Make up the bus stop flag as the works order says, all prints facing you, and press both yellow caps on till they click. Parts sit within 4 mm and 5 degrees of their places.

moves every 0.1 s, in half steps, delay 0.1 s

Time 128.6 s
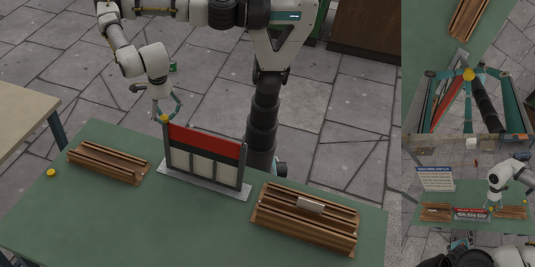C547 R470737488501599516537485592025t500483699i518510699m483511699e425663554

R504510500m535480483
R504512500i464481483
R502516502
R502522502
R504524502
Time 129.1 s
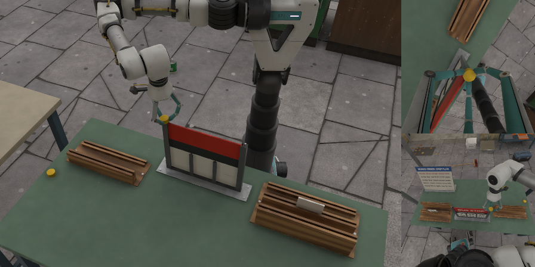C547 R470739488500599515537486592024t500486697i517511699m484512699e425663553

R504524502t500524491i466479484m533479484
R503520504
hold
hold
R503510504
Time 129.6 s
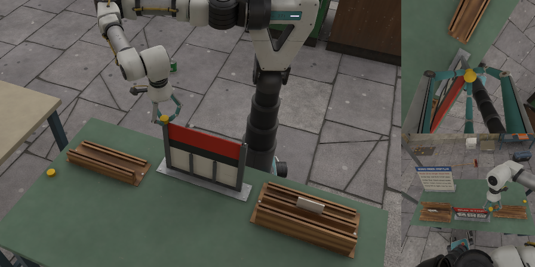C547 R470739488500599515537486592023t500486697i518510699m485513698e425663553

R503502504
R503496504
R503494504
R503494504
R503494504
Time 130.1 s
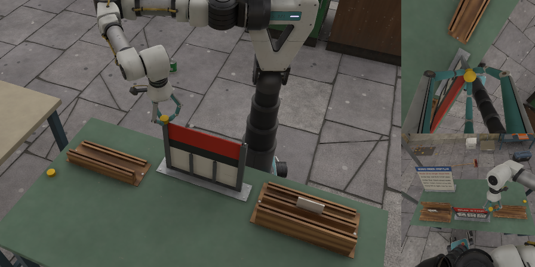C547 R470739488501599515537485592023t500486697i518509699m485512699e425663554

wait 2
Rt500512496i482490493m517489493
R503496504t500501500i500501500m501500500
R504498502t500499500i501501500m499501500
R504496502t500499500i501501500m499501500
R504480502t500499500i501501500m499501500
R502458502t500498500i502501500m498501500
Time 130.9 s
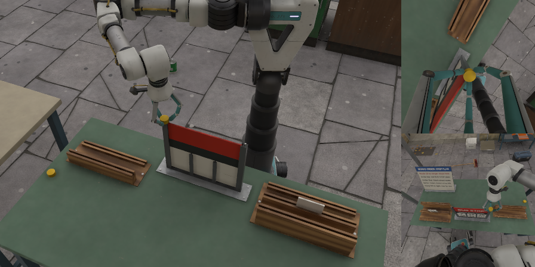C547 R470739488501599516537485592029t500482697i520511700m482513699e425663554

R494422501t500490501i507504500m492503500
R480398501500502502500t500483501i509506500m489504500
R446406497498502502500t500487501m491503500e501502526
R414438495498500504500t500494501
R390488496496500503500
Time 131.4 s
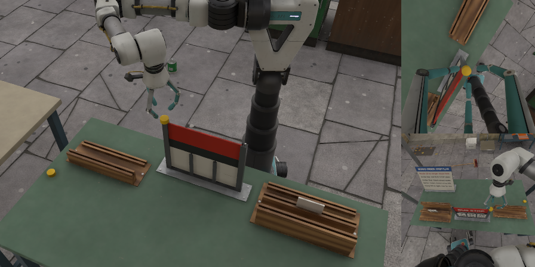C547 R464722488500599515538486592055t500466699i529517700m471518699e425663557

R381530497495500505500
R381558497493500507500
R384568495
R386572496493498507500
R386572494493500505500e505500525
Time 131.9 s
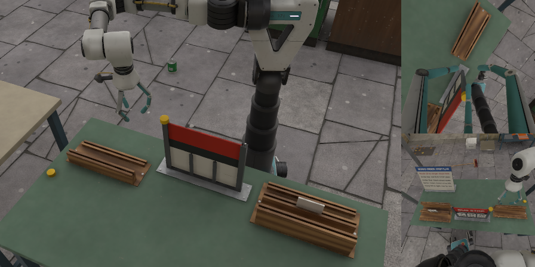C547 R438730486497599512538490592055t500466699i530517700m471518699e427662566

R386572496493500507500e502506512
R386572496493500505500
R386572494493500507500
R386572494
R386572494493500507500
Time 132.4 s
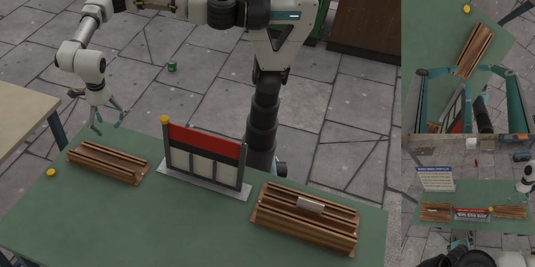C547 R412747484494600507538495592055t500466699i530517700m471518699e427662567

R388570496
R388572496493498507500
R388570496493498507500
R386570494493500507500
R386570494493500505500
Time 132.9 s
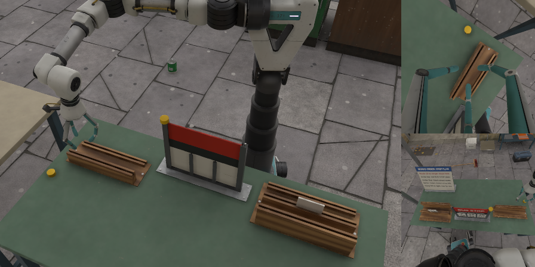C547 R387763482491600504537500593055t500466699i530517700m471518699e426664558

R388572494493500505500
R388574494493500507500
R392576494493500507500
R400580495493500507500
R426586497
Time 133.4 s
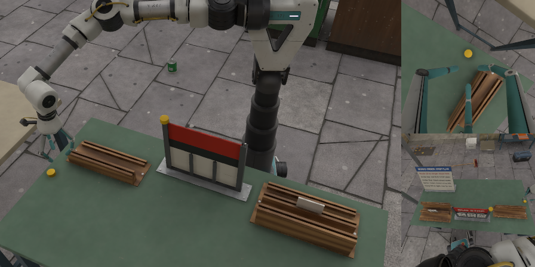C547 R359782480488599499538505592055t500466699i530517700m471518699e425671540

R456588498
R484576500
R500556502
R506530503
hold
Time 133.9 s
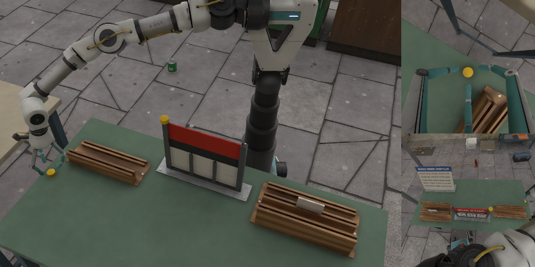C547 R352798480487599498537507592055t500466699i530517700m471518699e428683528

R508498503500500502500
hold
hold
R510504503t500503500i497498500m502498500
R512514503t500505500i495497500m503497500
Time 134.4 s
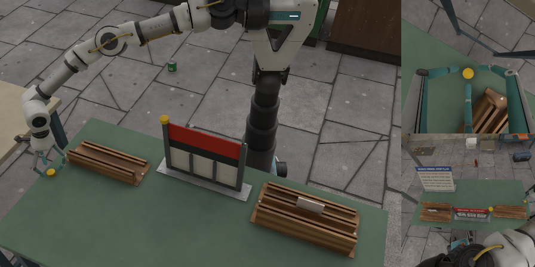C547 R353799480486599498537507592054t500467699i529517700m471517699e429683528

R512520503t500505500m503497500
R510520503t500505500i495497500m504498500
Rt500505500i495497500m504498500
R508502503t500505500i495497500m504498500
R508496503t500505500i495497500m504498500
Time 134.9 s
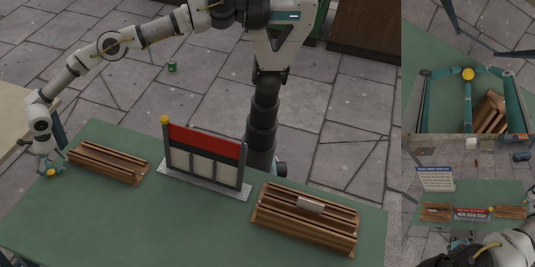C547 R353804480486599498537507592039t500475699i522512700m476514699e430687527

Rt500505500i495497500m504498500
Rt500505500i495497500m504498500
Rt500505500i499500499m503498500
Rt500501500i498499499m500499500
Rt500505498i491495497m506496498
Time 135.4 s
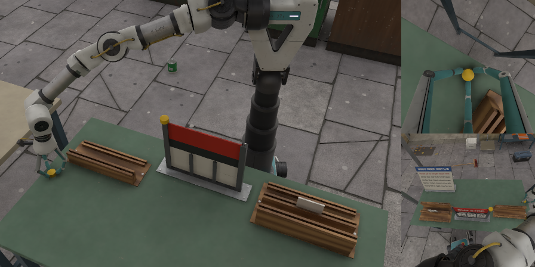C547 R353804480486599498537507592030t500480700i518511700m480512699e430687527

Rt500510497i485490495m513492496
Rt500510497m513493496
Ri488492496
hold
hold
R510492503
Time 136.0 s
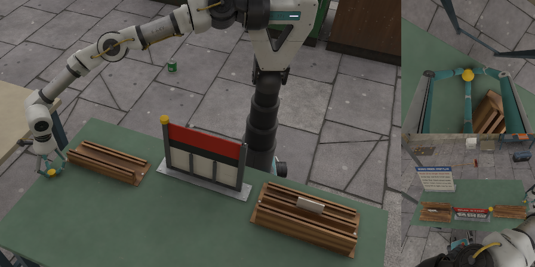C547 R353804480486599498537507592027t500481699i516510699m481511699e430687527

R510490503e505500493
Re505504493
R508490503
hold
hold
hold
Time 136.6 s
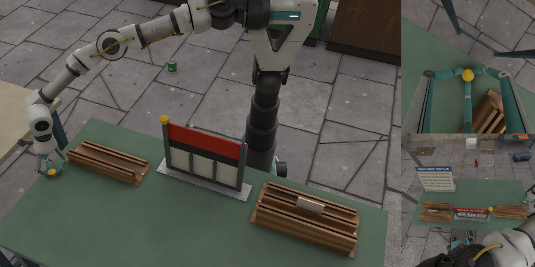C547 R354803480486599498537507593027t500481699i516510699m481511699e429685527

R507472505
R507448505
R514416504
R528396502
R553388499
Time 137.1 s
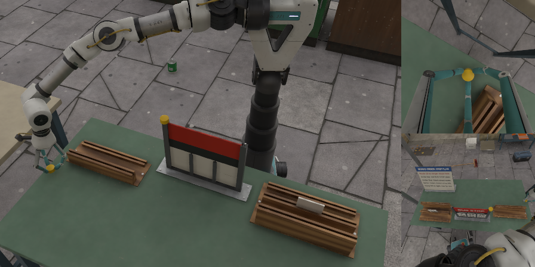C547 R356790480486599498537507592027t500481699i516510699m481511699e427676533

R579392496
R605412495t500510496i487491495m515493495
R620430491t500512496i485490494m516492494
R630444490t500513496i483489494m518491494
R632448488
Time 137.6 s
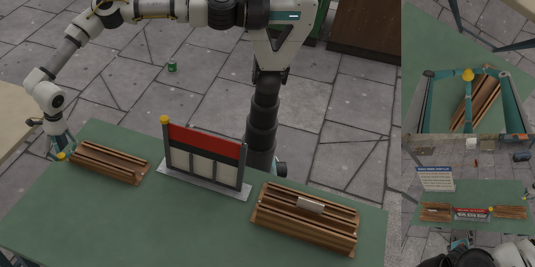C547 R376774478485599498537508592026t500481699i516509699m482511699e425666553

R634450489t500510497i485491495m514492495e501492540
R634452489t500512497i483490494m516490495e502498531
R635452487t500510497i485491494m514491495e503500523
R633454486t500509498i487492496m513493496e502500514
R632452488
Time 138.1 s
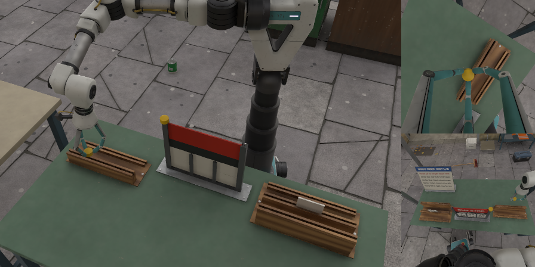C547 R407763475485599498537508592027t500481699i517509700m482511699e426665561

R632452488500500496500t500508498i488493496m512493496
R632452488i487493496
R633454486
R633454486
R633454486
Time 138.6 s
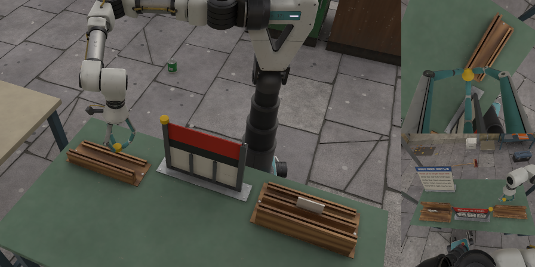C547 R436754472486599498537507592027t500481699i516510700m482511699e426664559

R634452489
R632452488
R632452488
R633454486
R633454486
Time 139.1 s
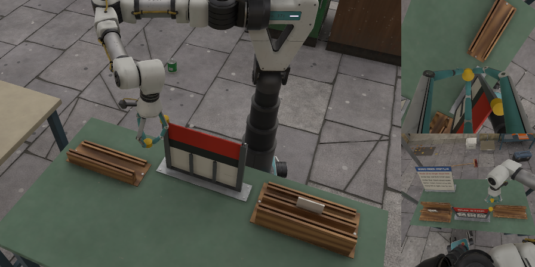C547 R464744469487599498537507592027t500481699i516510700m482511699e425665546

R635454487
R632452488
R632452490
R632452490
R632454488
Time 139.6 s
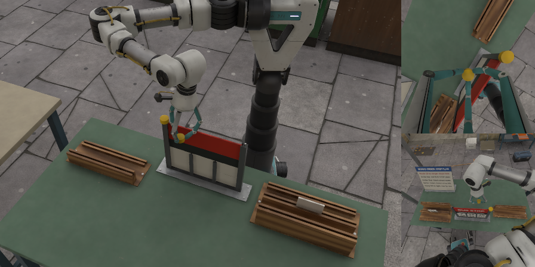C547 R490735466487599498537507592027t500481699i516510700m482511699e429666520

R634454489500500498500e548468371
R634454489e560460375
R632452488e570460378
R632454490e579474381
R632458488e589474386
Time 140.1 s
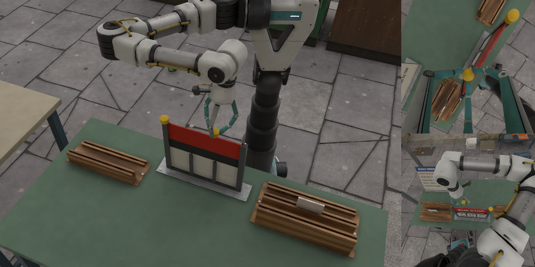C547 R519725463487599498538507592027t500481699i516510700m481511699e444660489

R630466488
R608502491
R579538496
R542558499
R516552502
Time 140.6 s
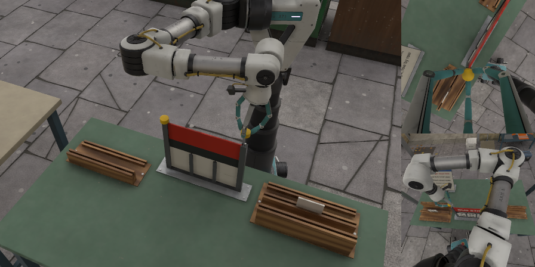C547 R540728461487599498538507592027t500481699i516510700m481511699e462659471

R504530502
hold
R502502502
hold
hold
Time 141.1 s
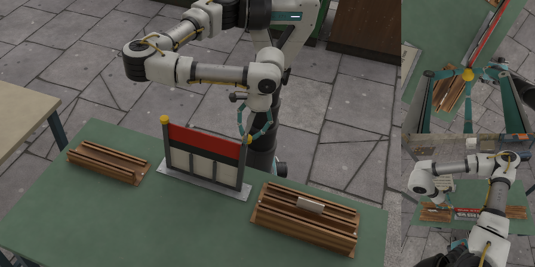C547 R540731461488599498538507592027t500481699i516510700m481511699e461662471

hold
hold
R502498502
R500500502
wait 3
R500500500502500498500
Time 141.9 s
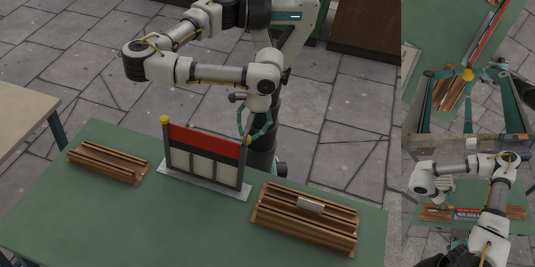C547 R540732461488599498538507592027t500481699i516510700m481511699e461662472

R496500500
R496504500
R498508500502500500500
R502512500
R504514500
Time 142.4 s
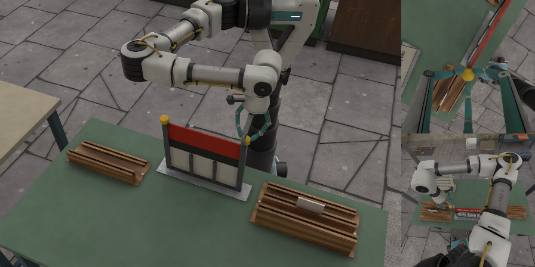C547 R539734461488599500538505593027t500481699i516510700m481511699e460663472

R504514502
R502512502
hold
R502502502
hold
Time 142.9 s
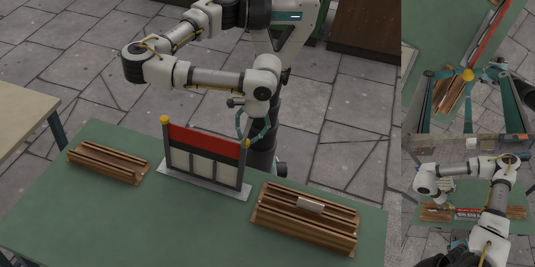C547 R539736461488599500538504593027t500481699i516510700m481511699e460664472

hold
R502500502t500513496i481489493m519490493
R504504502t500517494i476486490m524487490
R504508502500502502500t500518494m525487490
R504510502i476485490
R504512502t500517495
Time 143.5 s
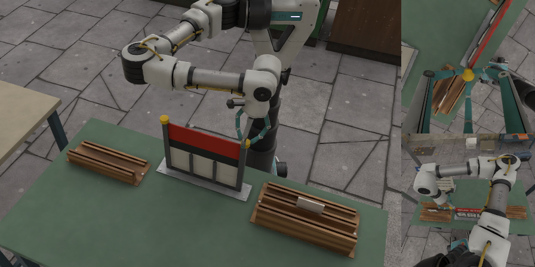C547 R539737461488599500538505592026t500482698i516509700m482511699e461665472

R502518502t500518494i473485488m526485489
R502524502t500521493i470484487m528483488
R502526502t500524491i466483484m530482486
R502524502t500526490i465481484m531481486
Ri466483484
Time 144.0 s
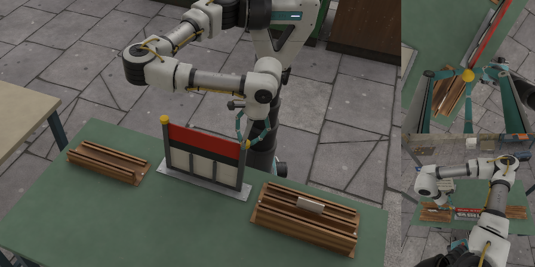C547 R539739461488599500538505592023t500483698i516507698m484511697e461666472

hold
hold
R502504502
R502496502
R502494502
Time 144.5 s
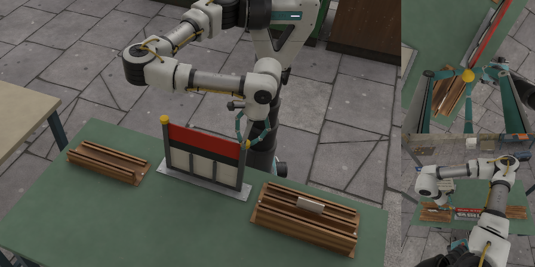C547 R539739461488599500538505592023t500483698i516506698m484511697e461666472

hold
Rt500522493i469485487m526483490
Rt500517495i475488490m520486493
hold
Rt500513496i481491493m516490495
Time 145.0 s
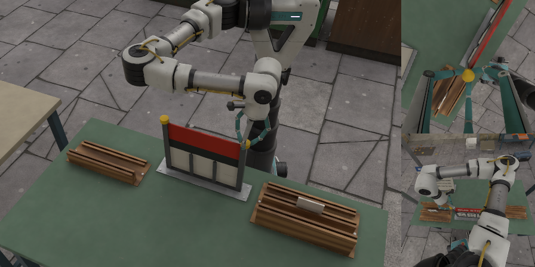C547 R539738461488599500538505592026t500481699i517507700m483512698e461666472

Rt500505499i493497498m506497499
R502498502t500500499i501500500m500501500
R502500502t500499500i501500500m499500500
R502500502t500499500i501501500m499501500
R502484502t500498500i501501500m499501500
R502462502t500494500i506504499m495503500
R501430504t500487501i511508500m487506501
R499408512t500483501i514510500m482508501
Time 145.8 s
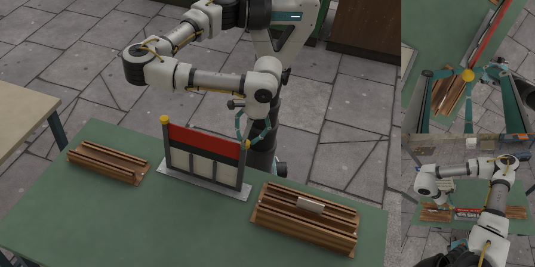C547 R539733461488599500538505592042t500473699i524512699m477515698e461664472

R490404531t500482500i515511500m482509501e482450518
R481414556t500487500i512508500e470452529
R472434579m496502500
R467450589
R470464579t500499500
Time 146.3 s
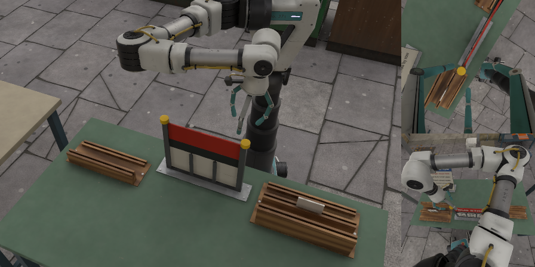C547 R534716472488599499538505592080t500454699i540523699m459524699e456654477

R478474562
R489486537
hold
R501498506
hold
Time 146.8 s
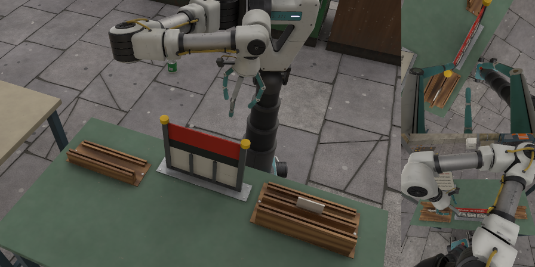C547 R531713480488599500538505592080t500453699i540523699m460524699e453653480

hold
hold
hold
hold
hold
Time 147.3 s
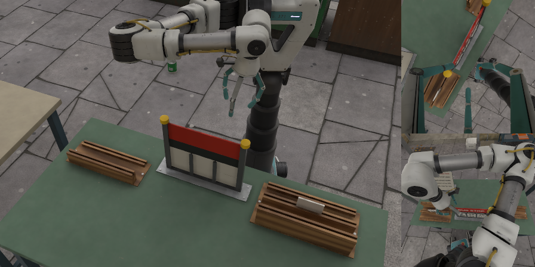C547 R531713480488599500538505592080t500453699i540523699m460524699e453653480

hold
hold
hold
hold
hold
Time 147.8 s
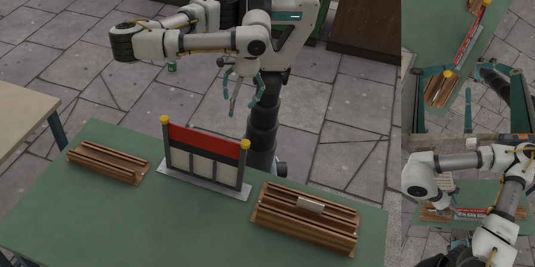C547 R531713480488599500538505592080t500453699i540523699m460524699e453653480

done
